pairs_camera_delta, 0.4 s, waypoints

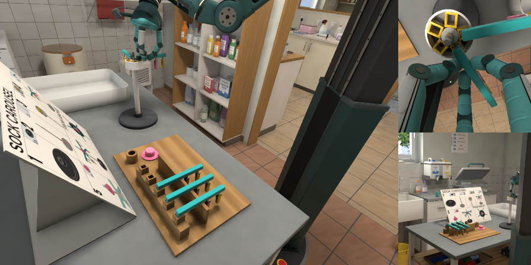R -185 -268 741, -17 81 56, 17 -54 83, 11, tips 0 -12 152, 16 9 154, -10 6 152. Base. Camera 449, 9 -83 -56

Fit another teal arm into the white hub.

position x=-3 y=-2 z=+2 rotation rx=+0.5 ry=-3.6 rz=-2.3 grip=-11 thumb thumb_x=+0 thumb_y=+4 thumb_z=-2 index index_x=-12 index_y=-7 index_z=-6 middle middle_x=+7 middle_y=-4 middle_z=-4 | base forward=+0 left=+0 turn_left=+0.0
